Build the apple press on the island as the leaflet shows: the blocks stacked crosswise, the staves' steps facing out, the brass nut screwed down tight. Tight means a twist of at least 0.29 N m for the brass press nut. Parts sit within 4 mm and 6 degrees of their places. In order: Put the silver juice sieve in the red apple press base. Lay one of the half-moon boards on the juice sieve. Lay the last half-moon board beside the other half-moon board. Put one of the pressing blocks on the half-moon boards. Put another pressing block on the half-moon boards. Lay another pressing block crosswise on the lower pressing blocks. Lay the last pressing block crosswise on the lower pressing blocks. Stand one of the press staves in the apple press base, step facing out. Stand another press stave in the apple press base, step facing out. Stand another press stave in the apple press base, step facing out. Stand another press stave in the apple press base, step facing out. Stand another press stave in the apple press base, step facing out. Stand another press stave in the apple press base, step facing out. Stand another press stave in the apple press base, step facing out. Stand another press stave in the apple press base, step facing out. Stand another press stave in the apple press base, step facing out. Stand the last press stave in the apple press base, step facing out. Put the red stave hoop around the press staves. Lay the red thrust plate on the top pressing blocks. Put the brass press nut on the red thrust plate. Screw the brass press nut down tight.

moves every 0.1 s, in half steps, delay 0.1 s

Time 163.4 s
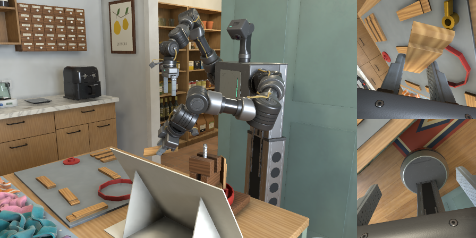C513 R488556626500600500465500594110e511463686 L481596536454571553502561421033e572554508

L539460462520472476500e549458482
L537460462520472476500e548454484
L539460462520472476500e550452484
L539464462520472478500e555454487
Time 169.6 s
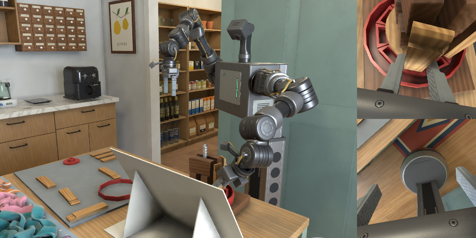C513 R489556626500600500465500594110e512464686 L534615493460571558582499557033e597540502

hold
hold
hold
L498508498500500498510
L498508498500500498506
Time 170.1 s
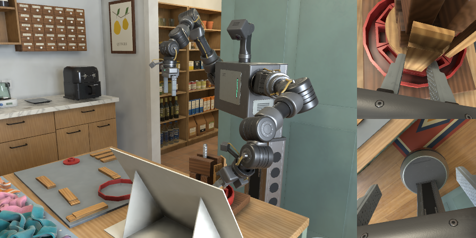C513 R489556626500600500465500594110e512464686 L535615493460571558582500557033e597540502

hold
hold
hold
hold
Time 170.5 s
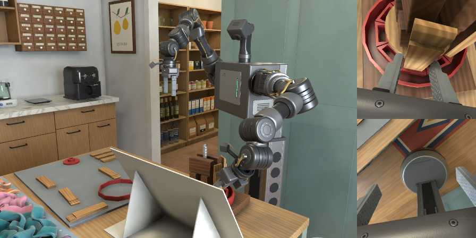C513 R488556626500600500465500594110e512464686 L535616493460571558582499557039e597540502

hold
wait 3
L499500496
L501498494
L502496489
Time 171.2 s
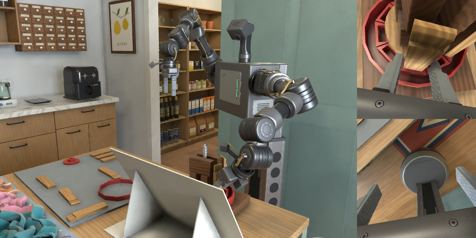C513 R489556626500600500465500594110e512464686 L535616493460571558582499557039e597540502

L505494487
L509488482
L510480480
L510466480
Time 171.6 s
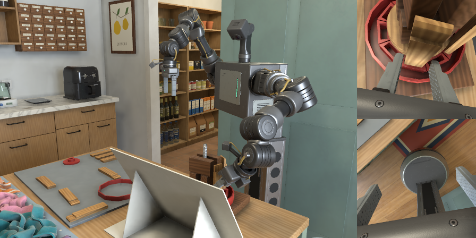C513 R489556626500600500465500594110e512464686 L536614490460571558582499557039e596539502

L507452484
L499434494498500498500
L493424504
L481414518498498498500
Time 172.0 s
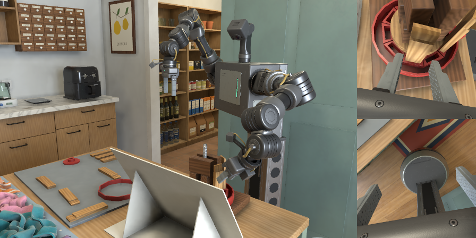C513 R489556626500600500465500594110e512464686 L538605488460571557582499558039e595533502

L471412530498498498504
L460414545497498496500
L452418555497498496500
L442432567497498495500e533476503
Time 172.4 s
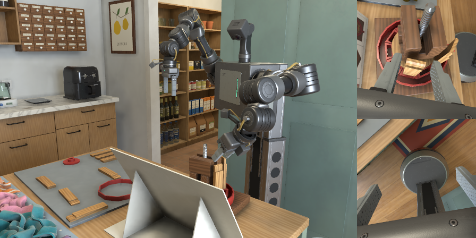C513 R489556626500600500465500594110e512464686 L533587493460573555581500559043e600526503

L435446574495498495500e523480504
L430466579495496495500e513488502
L427482582495496497500
L426498586495496497500
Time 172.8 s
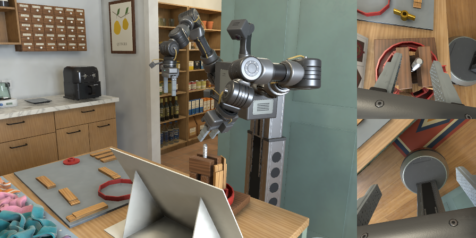C513 R489556626500600500465500594110e512464686 L522576508462576552580499561043e601522503

L426512586495496495500
L426526586495496495500
L424538589495496495500
L428550586495496497500
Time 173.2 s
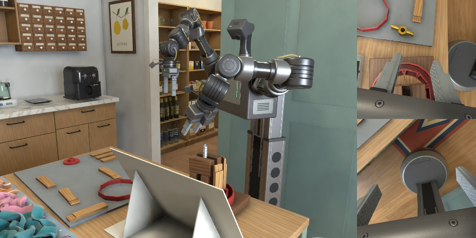C513 R489556626500600500465500594110e511463685 L508576524463580548578499563043e594522504

L431558581495494497500
L435568574495494497500
L439576571495496497500
L440586569495498497500e436522515
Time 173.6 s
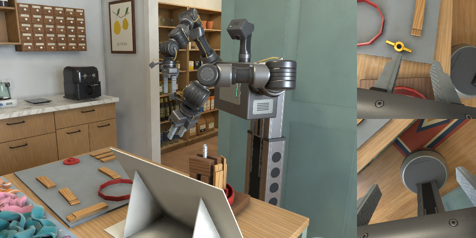C513 R489556626500600500465500594110e511463685 L495586541464583543576499565043e581524506

L444590564495498497500e436526517
L445596562495496497500e433530522
L449596559
L452592555498496498500
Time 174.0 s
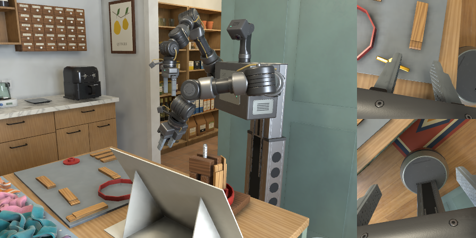C513 R488556626500600500465500594110e512463686 L484602554465585540574500567043e565529510

L457582548498496498500
L465568540497498496500
L471554530498498498500
L480540522
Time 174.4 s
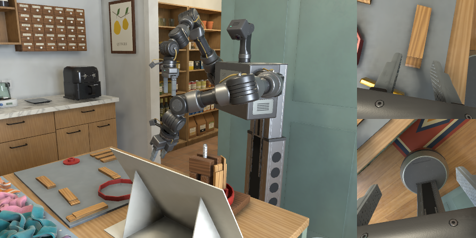C513 R488556626500600500465500594110e512463686 L476618564466586537573499568043e552537516

L486526513498498500500
L493514505
L496508501
hold
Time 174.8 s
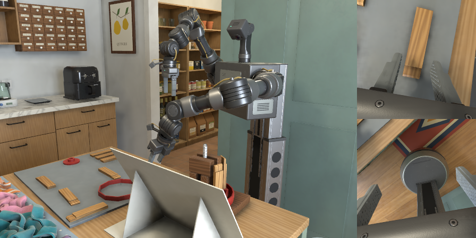C513 R489556626500600500465500594110e512463686 L473623567465587536572500569043e548541518

hold
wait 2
L496508501
L494514501
L493522504
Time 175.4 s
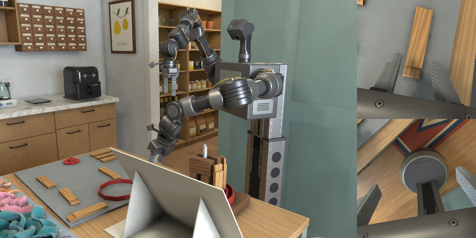C513 R489556626500600500465500594110e512463686 L473623567465587536572500569043e548541519

L491530506
L489538508
L488542511e489514506
Re508492509 L487542509
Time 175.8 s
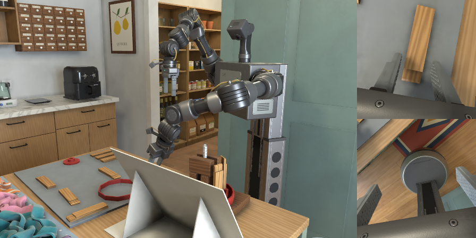C513 R489556626500600500465500594110e512463686 L472628568465587536572500569043e547544520

L489538508
L491530506
L495526505
L494516501
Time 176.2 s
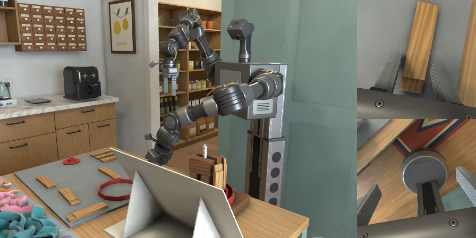C513 R488556626500600500465500594110e511463686 L470635570465587536572500569043e543547522

L496510501
hold
L498504500
L498504500502502498460
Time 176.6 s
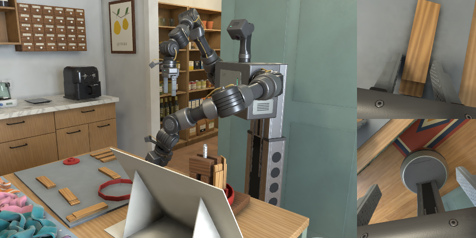C513 R489556626500600500465500594110e511464686 L470637571465587536572500569043e543549523

L498504498502502498460
L496504499500500500460
L498504498500500500465
hold
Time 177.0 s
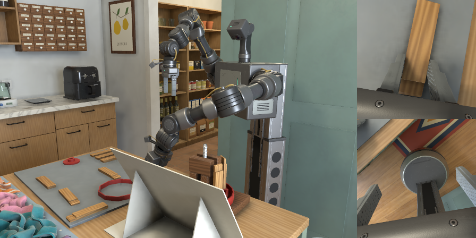C513 R488556626500600500465500594110e511464686 L470637571466587536573500569033e543549523

L498504498500500500500
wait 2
L498500500
L498494500
L498484498
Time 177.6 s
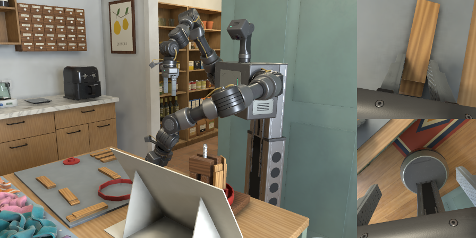C513 R488556626500600500465500594110e511464686 L470636571466587537573500569033e543549523

L499476496498502500500
L503464493496504503500
L508456488497508507500
L515448483494514509500
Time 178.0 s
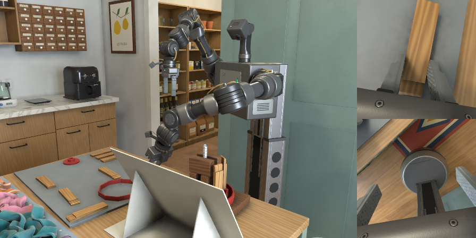C513 R488556626500600500465500594110e511464686 L471629570465586536574503567033e545544521

L522444477493520514500
L529442472489524516500
L534444467487528519500
L538444464486530521500
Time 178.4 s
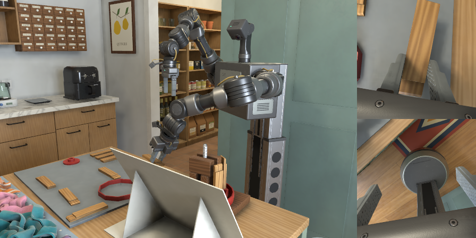C513 R488556626500600500465500594110e511464686 L476619565461585535582514556033e552539516

L540444463484532522500e576458464
L540446463482532522500e577460468
L539446462482532522500e584464469
L539450462482530522500
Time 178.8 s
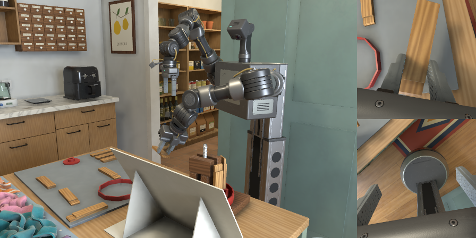C513 R489556626500600500465500594110e511463686 L484607558456583535588532535033e565531510

L539452462482530522500
L539456462482530522500
L539460462482530522500
L540464463480530522500
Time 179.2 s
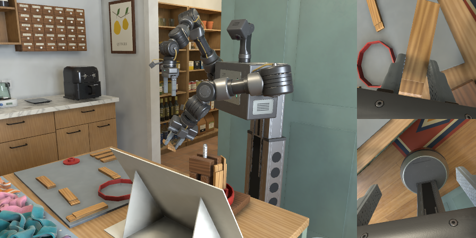C513 R488556626500600500465500594110e511464686 L492597551450580534587549512033e579528505

L537466462480530522500
L539470462478530523500
L539472462478528523500
L540474463478528521500
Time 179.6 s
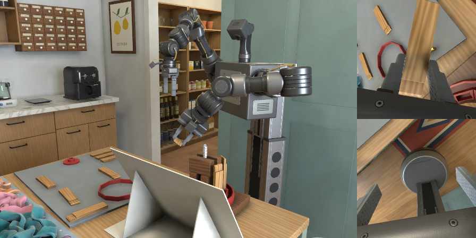C513 R488556626500600500465500594110e511464686 L501590543445577533578562486033e594528503

L539474462478528521500
L539474462478528521500
L539476462478526521500
L539476462476526523500
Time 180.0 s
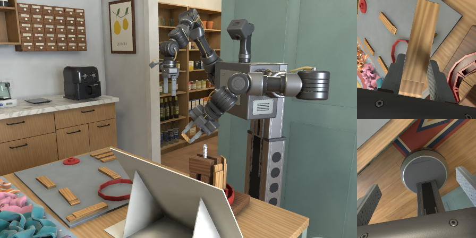C513 R489556626500600500465500594110e511464686 L509584536440573532563568463033e608531502

L539478462476526521500
L539476462474526522500
L539476462474526522500
L539476462474526522500
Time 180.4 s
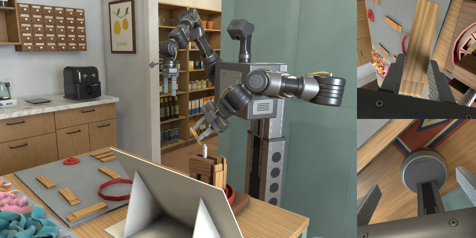C513 R489556626500600500465500594110e511464686 L517579528435569531544568441033e621536504

L540478463474526522500
L539476462474526522500
L539478462472524522500
L539480462471522520500e551538520
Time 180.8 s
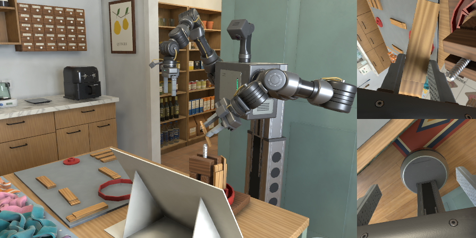C513 R489556626500600500465500594110e511464686 L527573520429564530520559422033e634542507

L540480463471522520500
L537480462471524520500
L539484462471524520500
L539492462471522520500
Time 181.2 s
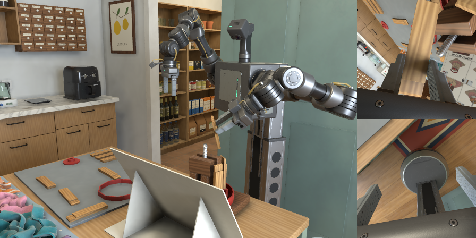C513 R489556626500600500465500594110e511464686 L534569514426560529502546411033e640547510

L539502462469520520500
L538518464469520520500
L538536464471520520500e545540532
L534554467473518518500e544544534
